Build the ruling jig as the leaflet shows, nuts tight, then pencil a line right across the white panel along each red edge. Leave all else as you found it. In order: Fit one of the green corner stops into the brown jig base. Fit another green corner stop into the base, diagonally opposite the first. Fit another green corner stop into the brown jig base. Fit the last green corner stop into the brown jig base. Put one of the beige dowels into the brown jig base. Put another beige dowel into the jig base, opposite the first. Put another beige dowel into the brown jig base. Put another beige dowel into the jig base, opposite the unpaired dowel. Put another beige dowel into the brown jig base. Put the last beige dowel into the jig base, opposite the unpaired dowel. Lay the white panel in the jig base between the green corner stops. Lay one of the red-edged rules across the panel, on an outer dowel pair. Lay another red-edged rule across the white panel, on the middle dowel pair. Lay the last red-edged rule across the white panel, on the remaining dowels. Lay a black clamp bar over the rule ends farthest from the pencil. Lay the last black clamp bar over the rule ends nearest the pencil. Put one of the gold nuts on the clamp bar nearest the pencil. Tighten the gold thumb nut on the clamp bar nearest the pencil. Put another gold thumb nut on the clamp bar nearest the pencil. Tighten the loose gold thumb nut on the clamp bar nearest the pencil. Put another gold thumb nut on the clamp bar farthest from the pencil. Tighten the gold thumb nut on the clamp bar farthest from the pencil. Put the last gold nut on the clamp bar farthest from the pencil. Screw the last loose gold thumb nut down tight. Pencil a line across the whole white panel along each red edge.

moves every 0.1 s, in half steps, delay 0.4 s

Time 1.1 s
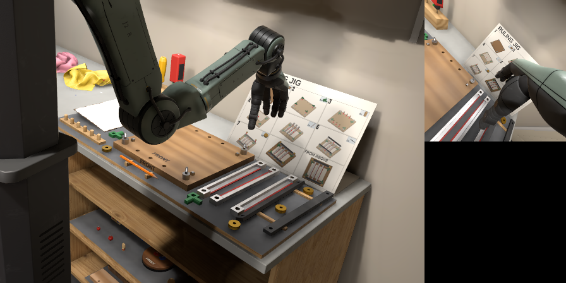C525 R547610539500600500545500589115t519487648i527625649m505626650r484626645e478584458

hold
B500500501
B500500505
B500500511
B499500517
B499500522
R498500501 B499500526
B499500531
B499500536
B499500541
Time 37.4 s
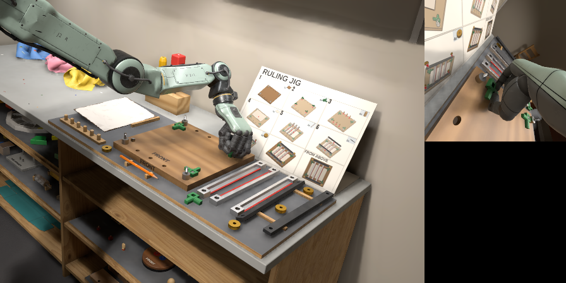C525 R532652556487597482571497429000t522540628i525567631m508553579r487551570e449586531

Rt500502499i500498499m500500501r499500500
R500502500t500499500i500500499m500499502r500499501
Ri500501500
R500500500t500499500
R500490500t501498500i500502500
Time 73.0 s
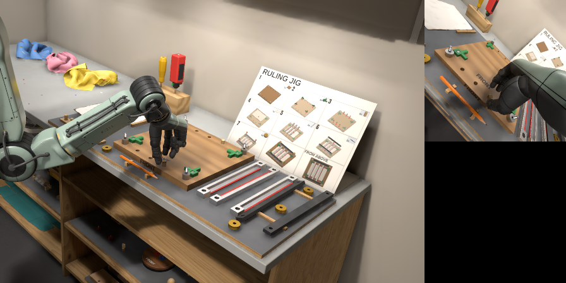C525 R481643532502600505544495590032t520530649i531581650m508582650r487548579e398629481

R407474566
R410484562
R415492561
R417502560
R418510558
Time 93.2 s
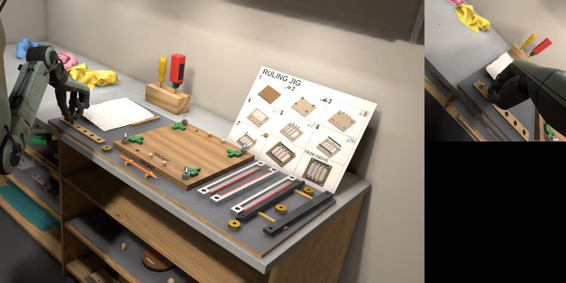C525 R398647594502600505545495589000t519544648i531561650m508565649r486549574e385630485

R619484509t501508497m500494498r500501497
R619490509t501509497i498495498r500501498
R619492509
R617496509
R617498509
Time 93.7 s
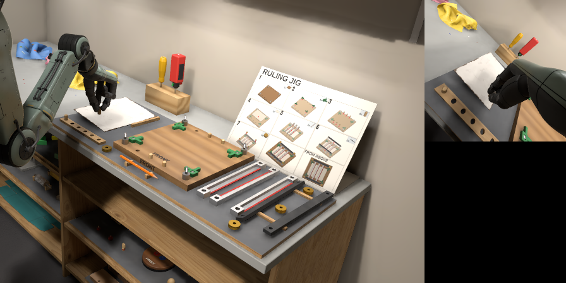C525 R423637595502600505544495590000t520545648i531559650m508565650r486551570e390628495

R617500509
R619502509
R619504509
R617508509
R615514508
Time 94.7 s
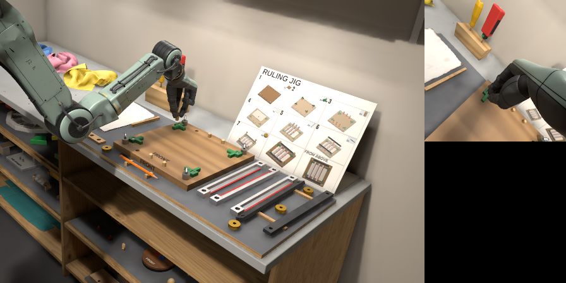C525 R489637600501600504544496590000t520545648i531558650m508565650r486552568e422616514

R498500501
hold
hold
hold
R500506502
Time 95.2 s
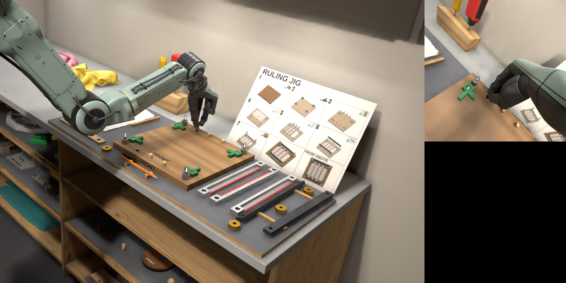C525 R504643601502600505544495589000t520545648i530558650m508565650r486552568e430611516

R500512502
R498512500
R498508500
R500506500
R500506500
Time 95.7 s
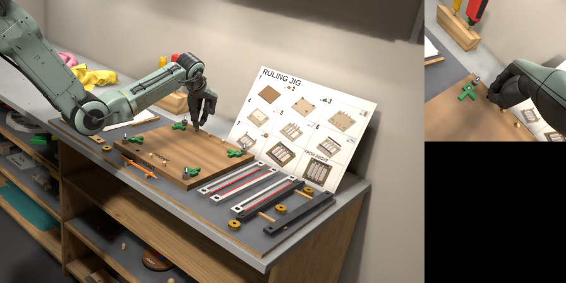C525 R504644601502600505545495589000t520545648i530558650m508565650r486552568e430611516

R500504500
hold
hold
R500504500
R500506500t500503499i500502500m500499498r500499502
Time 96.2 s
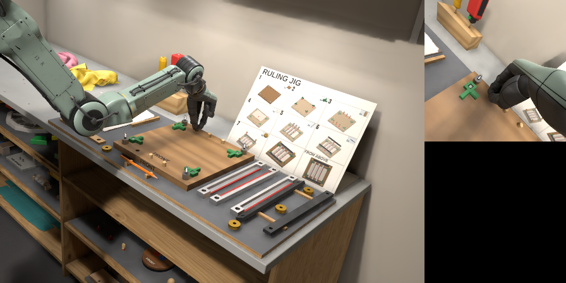C525 R503646601502600505545495589000t520545648i530558650m508565650r486552568e429612515

R500506500t500493500i502513501m500509499r500499506
Rt500486501i501520501m500514500r500497511
Rt500485501i500521501m500515501r500497508
Ri499514500r500499506
R500498500t500497500i499505500m500504500
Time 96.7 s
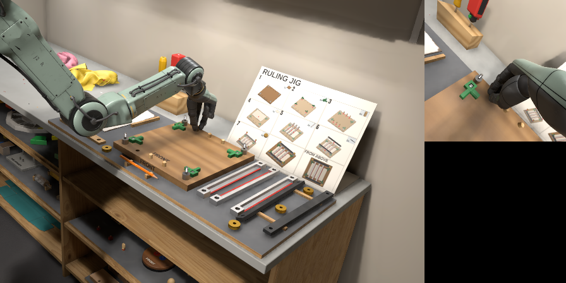C525 R504647601502600505545495589000t520545648i531559650m508565650r486551568e429612515

hold
R500496500
R500494500
R500484500
R494472499
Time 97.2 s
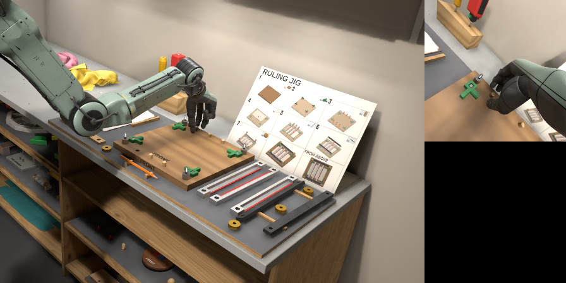C525 R504647601502600505545495589032t520531649i531582650m508582650r486549580e429612515

R467454498
R435444498
R405454499
R387472499
R377488498
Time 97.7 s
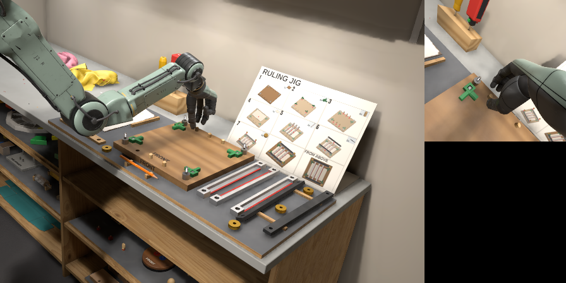C525 R503644601502600505545495589032t520531649i531581650m508582650r486549580e429612515

R375494498
R375498496
R375500498
R374504500
R375506498
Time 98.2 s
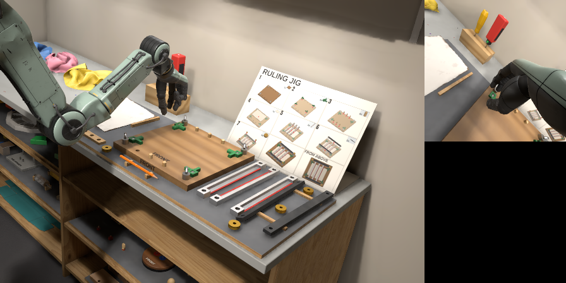C525 R474633600503600505545494589032t520531649i531581650m508582650r486549580e416619512

R375508498
R375510498
R377514498
R377516496
R377516496
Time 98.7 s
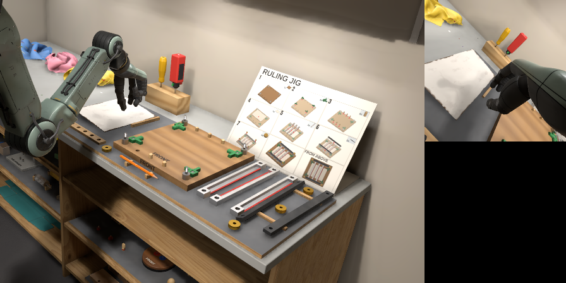C525 R444634600503600505545494589032t520531649i531581650m508582650r486549580e399625504

R381518497
R397518499
R422514499
R457508500
R486502499
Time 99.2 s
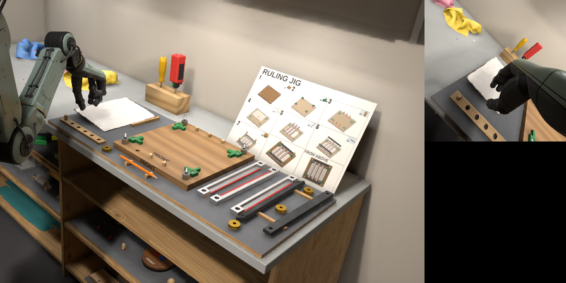C525 R406638599503600505545494589032t520531649i531581650m508582650r486549580e388628496

hold
hold
R495520503t500503500i500497500m500498500
R490540506t500506500i500493500m500495500
R490542506t500506500m500495500
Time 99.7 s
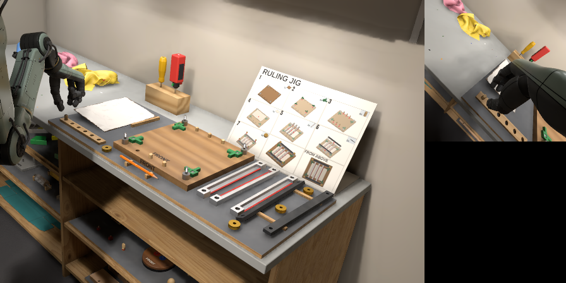C525 R392640599503600505545495589032t520531649i531581650m508582650r486549580e384629494

R495530503t500505500i500493500m500495500
R498522500t500504500i500493500m500495500
R500516500t500504500i500493500m500495500
R500508500t500504500i500493499m500494500
Rt500505500i500493499m500494500
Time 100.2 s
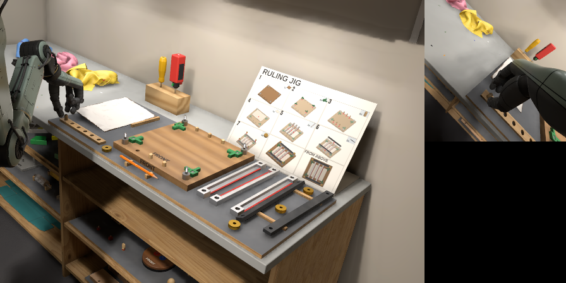C525 R391646600502600504545495589022t520536649i531576651m508578650r486549580e384629491

Rt500505500i500494500m500494500
Rt500505500m500494500
Rt500501499i500499499m500499499
Rt500505498i499498498m500498498r500500499
Rt500509497i499497498m500496497r500500496
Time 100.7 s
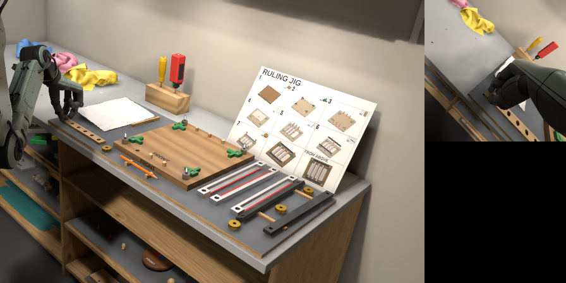C525 R390650600502600505545495589005t520543649i531564650m508569650r486549580e384629490

Rt500510497
Ri499497499m500495498r500500496
R500498500i499497499r500500497
R500486500m500494497r500500497
R505472497r500501497
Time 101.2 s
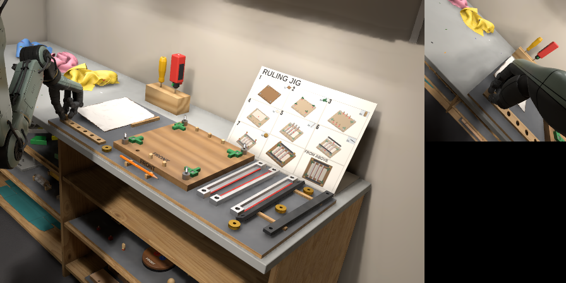C525 R390650600502600505544495589000t520545648i530562649m508567650r486549577e384629490

R532462479t499505499i500499500m500495498r500501497
R562456458r500501497
R585454439t499506498r500501497
R597458431t499507497i499498499r500501497
R597468431t499508497m499494497r500501498
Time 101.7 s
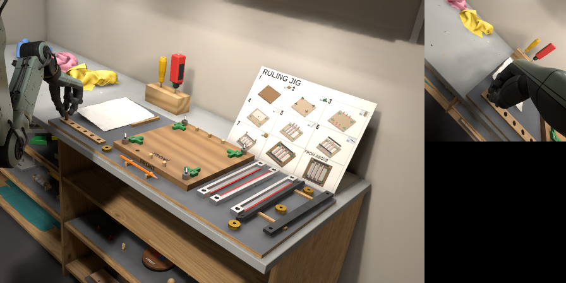C525 R392646599502600505544495589000t521546648i530561649m508567650r486549572e384629491

R594472435i499497499
R592478438r500501499
R589482440
R587484441
R587488441
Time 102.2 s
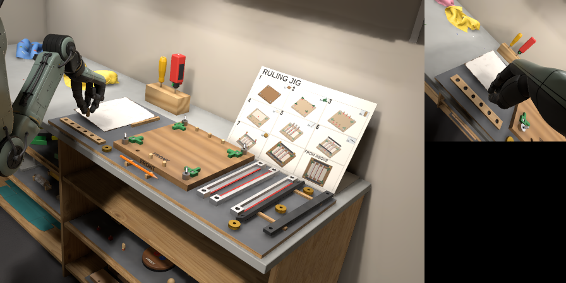C525 R416635582502600505544494589000t520546648i530562649m508567650r486551568e386630484

R587490441
R587510439
R587536439
R575556447
R557564461
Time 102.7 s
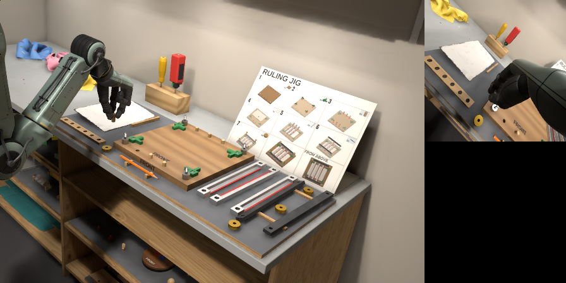C525 R440630566502600505544494590000t520546648i530561650m508567650r486552567e388630482

R532550477
R512524493
hold
hold
R500500500
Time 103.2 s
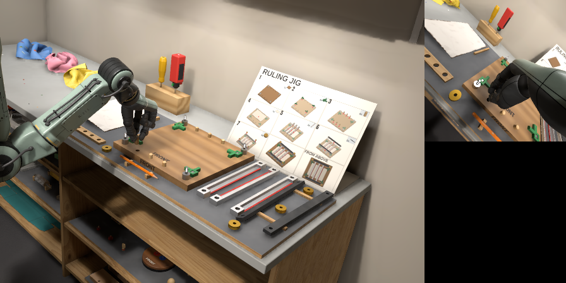C525 R459642552501600505544495589000t520546648i530561649m508567650r486552567e387630480

hold
hold
R500506500
R500510500
R500508500
R498506500
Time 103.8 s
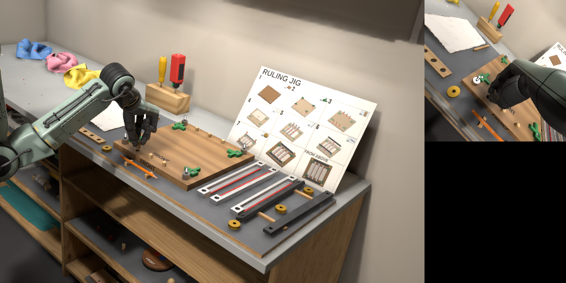C525 R460644551502600505544495589000t520546648i530561649m508567650r486552567e386630479

R498508500
R500508500
Rt498506498i500499499m500495498
Rt498505498
Rt498505499i501500500m500496498
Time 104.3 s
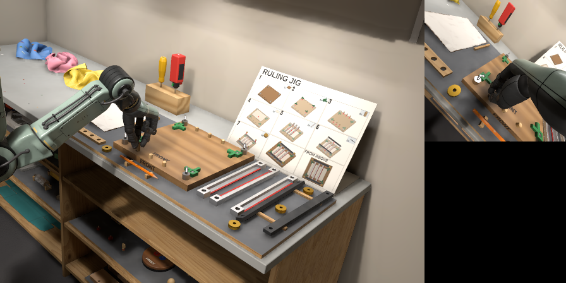C525 R460646551502600505544495589000t520546648i530561649m508567650r486552567e386630478

hold
Rt499504499m500497499
R500504500t500501500i499500500m500499500
R500506500t500499500m500500499
R500506500i499501500m500500499
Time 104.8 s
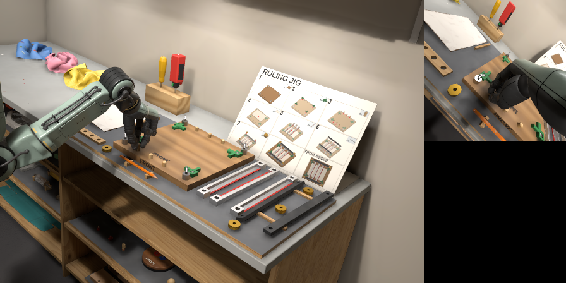C525 R460646551502600505544495589000t520545648i531561649m508567650r486552567e385630478

Rt500499499m500501499
Rt500499499i500502499m500501500
Rt500497499i501504499m500503500
R500498500t500497500
Rt500498500
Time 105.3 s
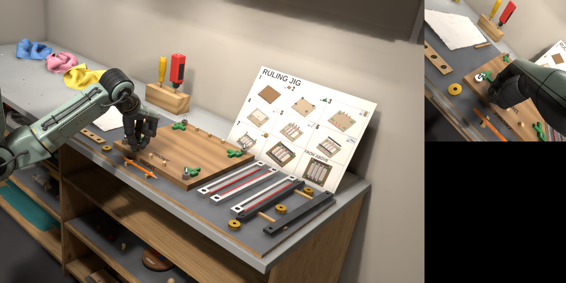C525 R460647551502600505544495589002t520544649i530562649m508569650r486552567e385630478

R500496500t500500501i500505501r500498505
R500494500i500505501r500499506
R500484500r500499506
R497472505t499500500i500502501r500499506
R487458528500504500500r500499506
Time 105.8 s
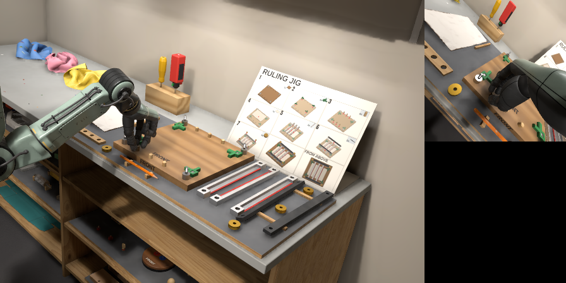C525 R460647551502600505545495589009t520541648i531566648m508572650r486552567e385630478

R473452551498506501500t500499500r500498505
R461456573496506501500
R456472584496508501500
R455510582497508503500
R459544574497508503500
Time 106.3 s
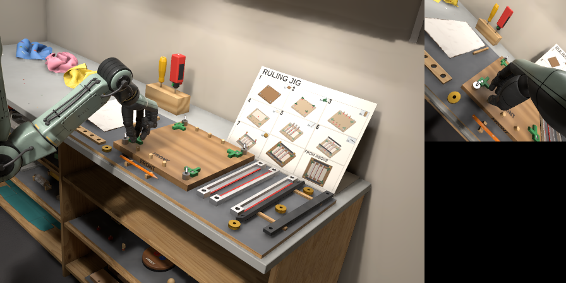C525 R458640555502600504546495588011t519541648i531571650m508572650r486549578e387630480

R469554558500506502500
R478544540500504502500
R489526520
hold
hold
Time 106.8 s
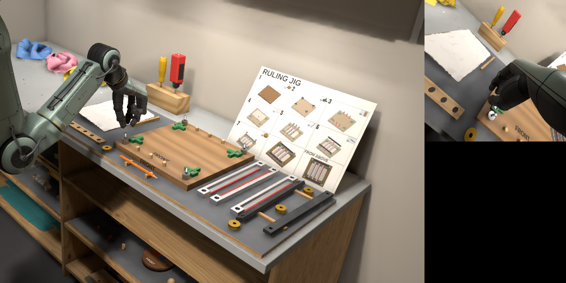C525 R446641576501600500553500585012t520541649i531571650m508572650r486548580e392629488

R500500498
Ri500501500
Rt499493501i500509502m500504501r500500502
Rt499477504i500527504m500518504r500499519
Rt500462502i500543501m499533503r498517549
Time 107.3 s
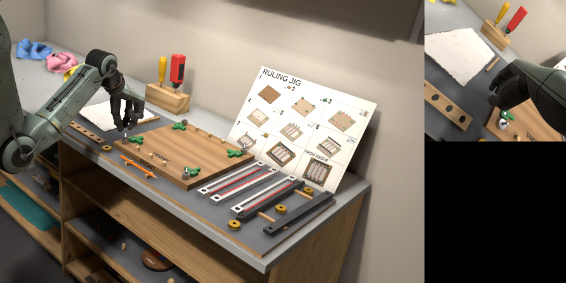C525 R444645580500600500554500584012t520541649i531571650m508572650r486548580e392629489

Rt501459498i497542496m497545499r497552561
Rt501468495i496527495r498570545
Rm498521497r500555516
Rr501528501
Rr500514497
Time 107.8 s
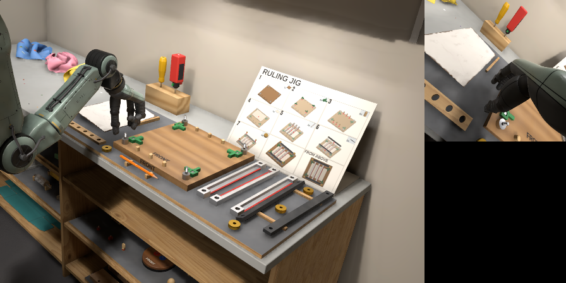C525 R444646580500600500554500584056t519519652i531599654m508590653r486547603e391629488

hold
R500498500
R500490500e499492498
R500478500e499478498
R500464500e499464498
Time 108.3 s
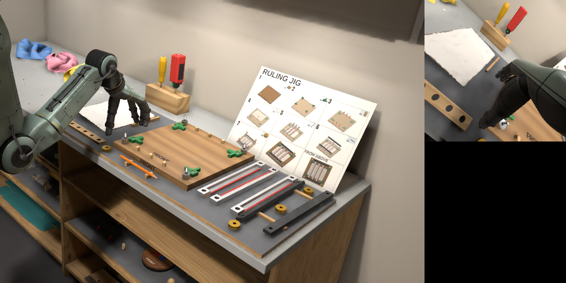C525 R444646580500600500554500584115t520487647i527626649m505626650r484624646e391629488

R500454500e500458500
R500448500e501456502
R500450500e501458502
R500456500e500458500
R500458500e499458498
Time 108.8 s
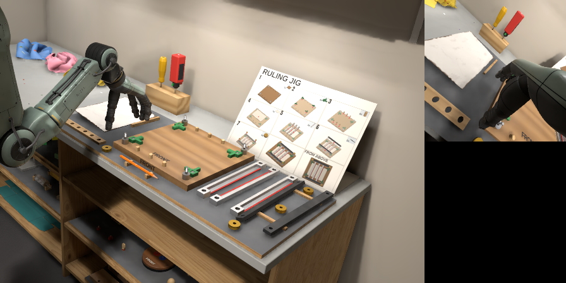C525 R444641580500600500554500584115t520487647i527626649m505626650r484626645e391625488

R500458500e499458498
R500456500e499458498
R500458500e499458498
R500460500e499458498
R500468500e496460493
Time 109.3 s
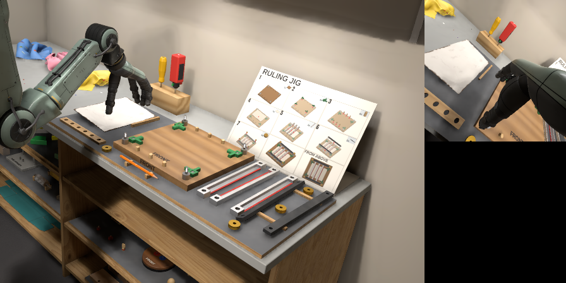C525 R444626580500600500554500584115t520487647i527626649m505626650r484626645e392613489

R500482500e496472493
Re497490495
hold
hold
hold
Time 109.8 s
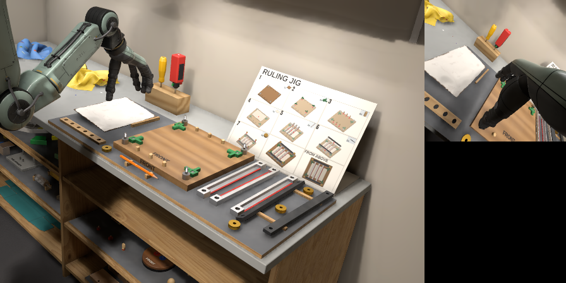C525 R444616580500600500554500584115t520487647i527626649m505626650r484626645e392601489

hold
B504500499
B514500499
R501502502500500500500 B524500500
R505504505 B526500501
B518500501
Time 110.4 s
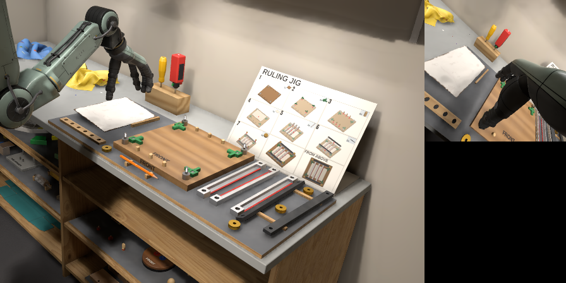C525 R444616580500600500554500584115t520487647i527626649m505626650r484626645e391599488

hold
hold
hold
hold
hold
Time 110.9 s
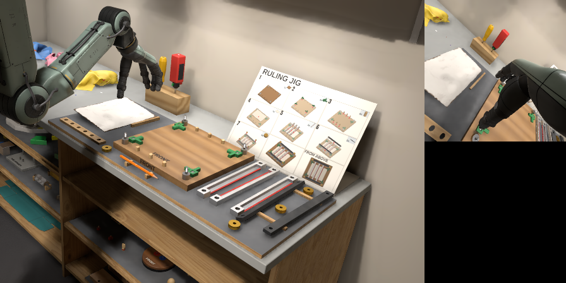C525 R452617589500600500554501584115t520487647i527626649m505626650r484626645e398599496

hold
hold
hold
R488492516495488503500t500509502i500497501m500496500r500495500
R479490536490474506500t500512502i500493501m500493500r500492500
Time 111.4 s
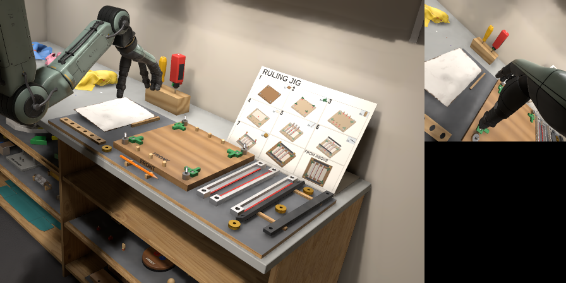C525 R451616588500600500554500584115t520487647i527626649m505626650r484626645e398599496

R466498553486462507500t500514501i500490501m500490500r500490500
R455510563482454508500t500512500i500490500m500490500r500490500
R450516568480450505500t500510500i500490500m500489500r500489500
R448520569480448505500t500509500i500490500m500489500r500489500
R448524569479448503500t500510500i500490500m500489500r500489500
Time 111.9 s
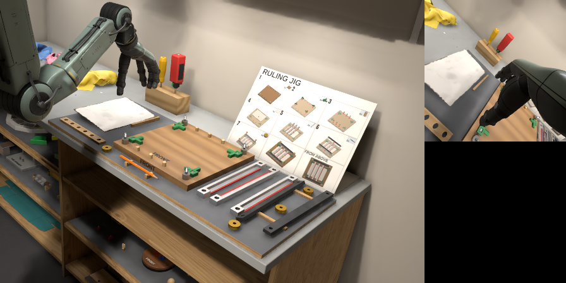C525 R448615591498600496546504589109t520494649i527622650m505622650r484621645e400599500

R450526570479448501500t500511500i500490500m500489500r500489500
R448528569480450497500t500510500i500490500m500489500r500489500
R446532567481450495500t500509500i500489500m500489500r500489500
R447534563483452496500t500508500i500489500m500489500r500489500
R450536560485454494500t500508500i500489500m500489500r500489500
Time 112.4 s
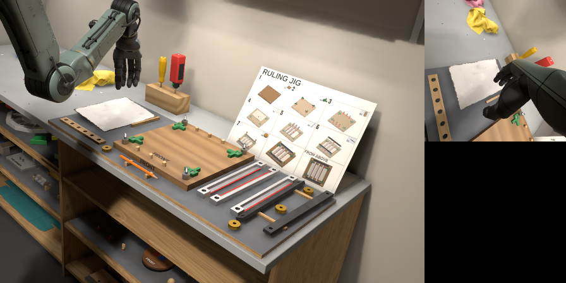C525 R435620608500597476500524597075t520511649i527605650m505605650r484604645e408592522

R455536555487458493500t500509500m500493500r500491500
R461534550490462491500t500503500i500494500m500495500r500496500
R462532546492464492500t500504500i500495500m500496500r500497500
R465530541494468492500t500502499i500496499m500498499
R468528537494472492500t500501500i500498500m500499500r500500501
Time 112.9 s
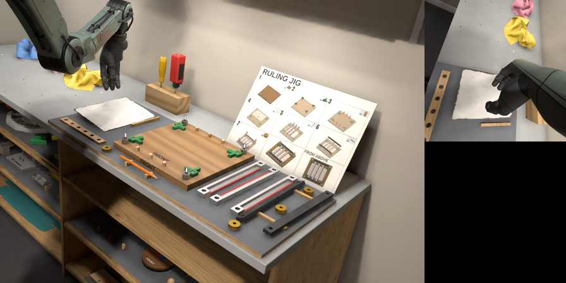C525 R422628626519590461459543580043t520525649i527588650m505587650r484587645e407580544

R477520525496478493500t500501500m500499500r500500501
R489508512
Rr500499500
hold
hold
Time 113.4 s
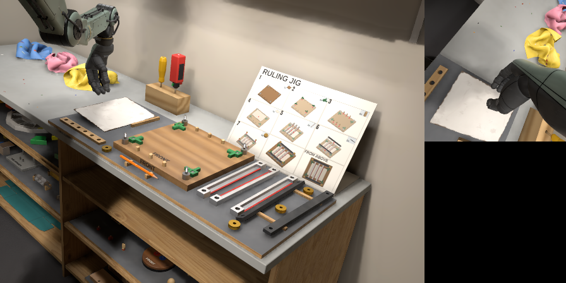C525 R413637638539583461440555558030t520531649i527580650m505581650r484581645e401566561

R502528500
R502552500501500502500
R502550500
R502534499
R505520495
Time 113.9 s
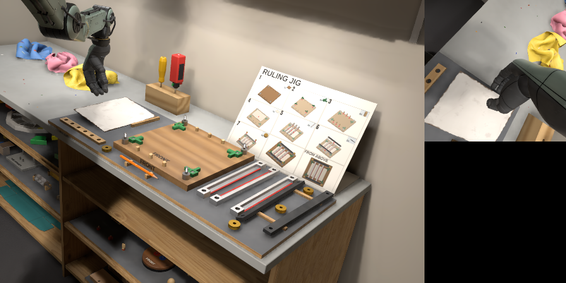C525 R412638639542583463438556555029t520532649i527580650m505581650r484581646e400564563

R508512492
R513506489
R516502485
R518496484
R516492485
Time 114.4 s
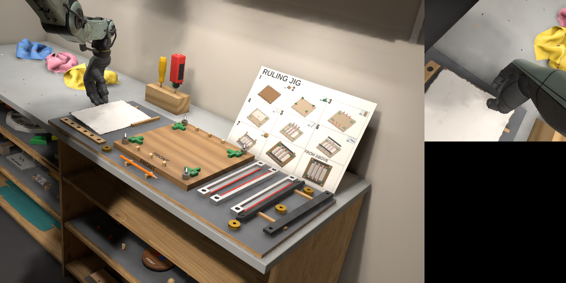C525 R412648639541583463438555555029t520532649i527580650m505580650r484581646e401562565

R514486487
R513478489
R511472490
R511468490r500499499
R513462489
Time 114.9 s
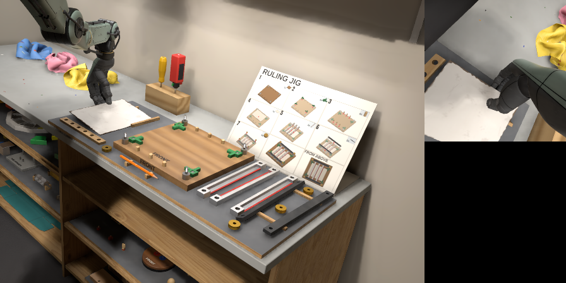C525 R416649635541584464437555555030t520532649i527580650m505581650r484581646e403567560

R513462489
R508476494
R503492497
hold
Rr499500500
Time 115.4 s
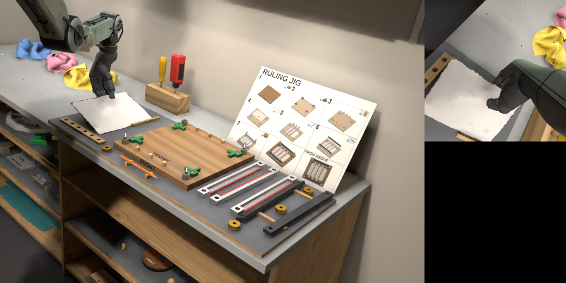C525 R419642633541584464437555555030t520532649i527580650m505581650r484581645e404571556

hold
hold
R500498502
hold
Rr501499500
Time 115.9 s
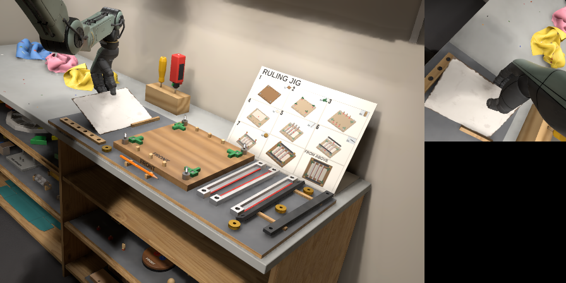C525 R421638632541583463437555555030t520532649i527580650m505581650r484581645e404572555

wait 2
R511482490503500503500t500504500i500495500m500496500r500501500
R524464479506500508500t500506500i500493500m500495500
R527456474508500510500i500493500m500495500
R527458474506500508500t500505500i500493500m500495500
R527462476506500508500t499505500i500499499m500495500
